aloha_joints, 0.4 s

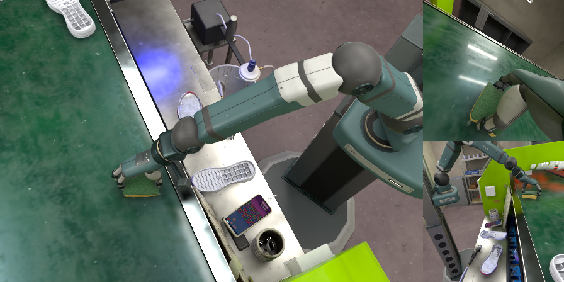R joints 40 39 88 15 14, 589 -411 325, 11 9 -99, 63 -77 0, 69, tips 14 3 124, 21 86 126, 5 87 125. Torso joints 741. Camera 811 -143 1356, -38 -18 -91, -61 79 10
[0.695, 0.688, 1.531, 0.262, 0.241, 0.71, 0.014, 0.003, 0.124, 0.021, 0.086, 0.126, 0.005, 0.087, 0.125, 0.741]

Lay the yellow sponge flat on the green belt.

[0.672, 0.684, 1.543, 0.252, 0.240, 0.56, 0.015, 0.010, 0.124, 0.021, 0.082, 0.126, 0.005, 0.085, 0.125, 0.741]
